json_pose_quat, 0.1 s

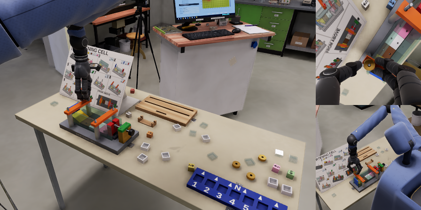R 632 -74 139, -3 -1 -100, -89 -45 3, 32, tips 0 -28 177, 15 27 178, -15 27 178. Base. Camera -103 -865 727, 75 40 -53, 48 -88 2
{"arm": {"position": [0.632, -0.074, 0.139], "rotation": [0.011, 0.852, -0.524, -0.013], "gripper": 0.032, "thumb": [0.000, -0.028, 0.177], "index": [0.015, 0.027, 0.178], "middle": [-0.015, 0.027, 0.178]}, "base": [0.000, 0.000, 0.000]}

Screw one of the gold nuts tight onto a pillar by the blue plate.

{"arm": {"position": [0.632, -0.073, 0.139], "rotation": [0.014, 0.942, -0.336, -0.008], "middle": [-0.015, 0.026, 0.178]}}
